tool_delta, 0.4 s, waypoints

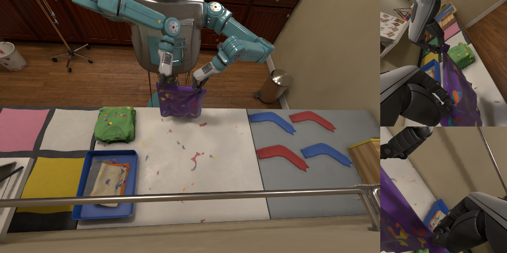R -74 600 509, -27 95 -15, 4 -14 -99, 0, tips 16 38 125, 21 51 125, 5 47 125. L 96 612 515, 0 100 0, 93 0 37, 0, tips 15 -46 121, 22 -53 125, 2 -51 124. Base. Camera 905, 8 89 45, 100 -9 0

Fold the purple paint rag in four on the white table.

R500501501500500500501t503536481i498477488m500489493 L499500500500500500500t505475486i497520490m502510495 B500500500
